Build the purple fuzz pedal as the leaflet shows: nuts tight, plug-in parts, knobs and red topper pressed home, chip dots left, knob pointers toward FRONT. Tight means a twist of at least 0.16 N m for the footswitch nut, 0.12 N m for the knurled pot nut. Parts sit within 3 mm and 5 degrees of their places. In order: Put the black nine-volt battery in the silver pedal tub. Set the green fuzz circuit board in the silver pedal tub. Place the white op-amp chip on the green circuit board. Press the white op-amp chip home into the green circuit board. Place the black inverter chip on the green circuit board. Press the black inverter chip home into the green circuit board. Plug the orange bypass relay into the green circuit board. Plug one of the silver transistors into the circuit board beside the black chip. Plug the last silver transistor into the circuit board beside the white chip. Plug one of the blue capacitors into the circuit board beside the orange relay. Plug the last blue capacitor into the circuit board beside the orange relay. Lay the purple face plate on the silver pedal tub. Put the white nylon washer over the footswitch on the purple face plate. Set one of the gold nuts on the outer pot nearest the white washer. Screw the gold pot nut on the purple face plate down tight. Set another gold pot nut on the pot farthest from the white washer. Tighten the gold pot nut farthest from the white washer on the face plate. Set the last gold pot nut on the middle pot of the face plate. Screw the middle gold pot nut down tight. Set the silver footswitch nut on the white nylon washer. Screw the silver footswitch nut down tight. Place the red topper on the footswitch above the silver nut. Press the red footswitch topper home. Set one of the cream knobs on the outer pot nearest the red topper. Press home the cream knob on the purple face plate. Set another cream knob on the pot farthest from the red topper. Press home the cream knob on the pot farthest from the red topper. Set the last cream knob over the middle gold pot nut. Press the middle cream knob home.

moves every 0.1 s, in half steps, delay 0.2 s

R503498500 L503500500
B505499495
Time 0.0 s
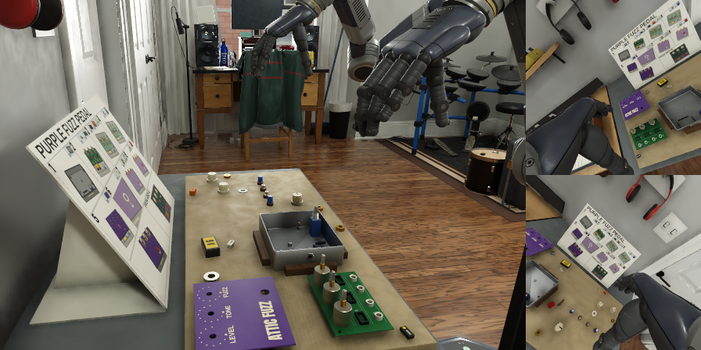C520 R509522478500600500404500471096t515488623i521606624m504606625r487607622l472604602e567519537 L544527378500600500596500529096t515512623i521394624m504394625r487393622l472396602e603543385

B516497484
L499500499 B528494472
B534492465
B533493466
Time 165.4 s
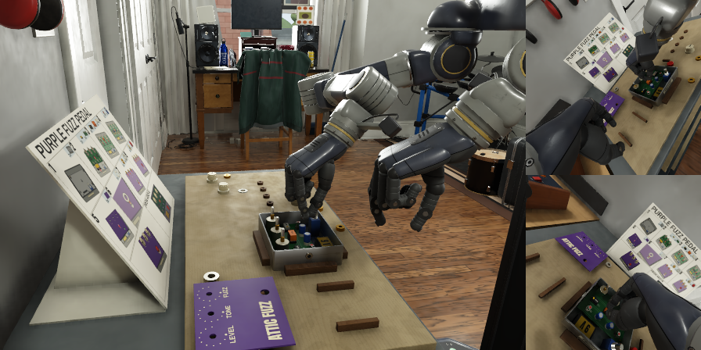C520 R519576415498600498406497466000t514539624i518553626m507544572r490541564l478540558e533537503 L544559373498600502597502478022t515478625i515427626m506456574r490460566l479461560e623550326

R458492466492506497500i499512499r500500501l500500501 L411498452510478499500e453480495
R451496458489508497500 L411500452510476499500
R448502456489510497500t500499500 L411504452510476502500
R447506457489510497500e499496465 L413508451510478502500
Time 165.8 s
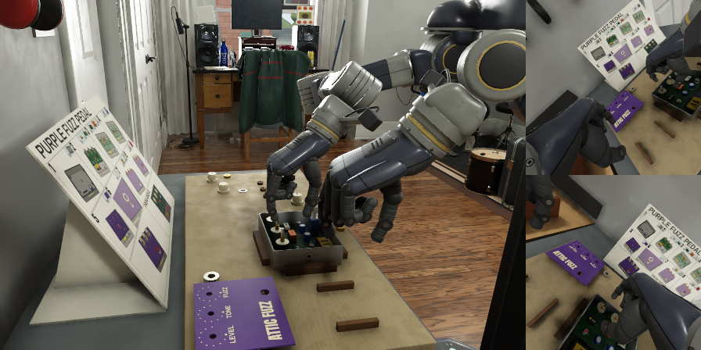C520 R510574408500600493404498470028t515517624i515577626m507544574r490541566l478539559e533536498 L526559363499600509600501493028t515482625i515423626m506456574r490460566l479461560e614547325

R450508460487508498500i500499500 L416520454510478502500
R452512463489508500500 L421536457508478503500e462500512
R462520470490508498500 L435556465507482501500
R472528477493506499500 L449574471504486501500
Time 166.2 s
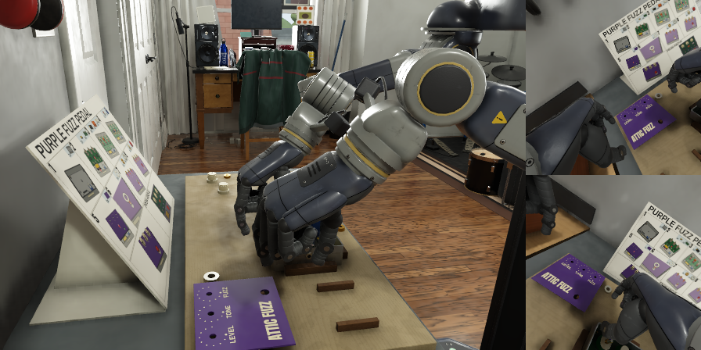C520 R498575397502599485403498477029t515517624i515577625m507544574r490541566l478539559e533536491 L506563352497599517599501510028t515482625i515423626m506456574r490460566l479461560e603546327

R480530483494504500500 L470578484503492503500
R486526489 L486572494500496503500
R493522496 L497554500
R497520500499502501500 L503536503
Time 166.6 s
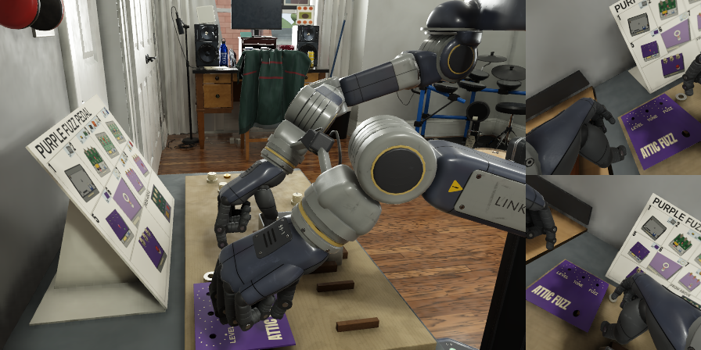C520 R492582392503598480402499481029t515517624i515576625m507544574r490541566l478539559e534538485 L497578346495598520598501518028t515482625i515423626m506456574r490460566l479461560e599550331

R501512501 L501518501
hold
hold
hold
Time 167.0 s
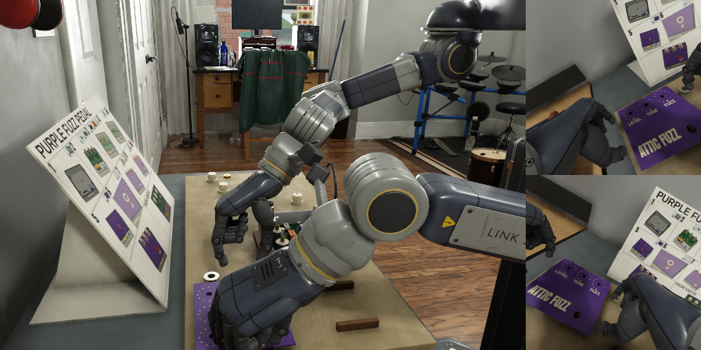C520 R491585391502598480402498482029t515517624i515576625m507544574r490541566l478539559e535540484 L496586346495598520598501519028t515482625i515423626m506456574r490460566l479461560e601555333

hold
R500504503 L503504503e500496497
R500510503 L501512501501500501500
R503518503 L501518501
R503524503 L503524503
R500522503 L501522501
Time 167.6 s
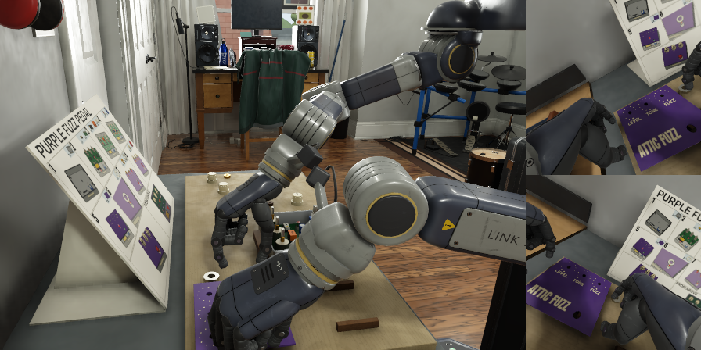C520 R491586391502598479402498482029t515517624i515576625m507544574r490541566l478539559e535541484 L496587346494598520598502519028t515482625i515423626m506456574r490460566l479461560e601555333

R501516501 L501516501
R503512500e501500501 L501510504
R503508500 L501508504
R501502496 L501504507
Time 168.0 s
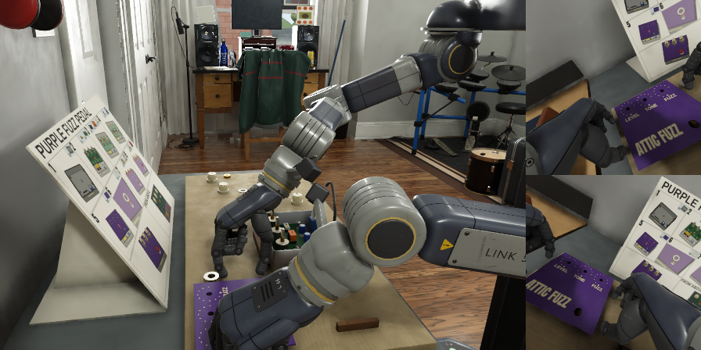C520 R491591391502598479402498482029t515517624i515576625m507544574r490541566l478539559e536543484 L496592346494598521598502519028t515482625i515423626m506456574r490460566l479461560e602557334

R503500492 L500500511
R503498492 L500498514
R503498492 L500498514
R504498493 L498498513
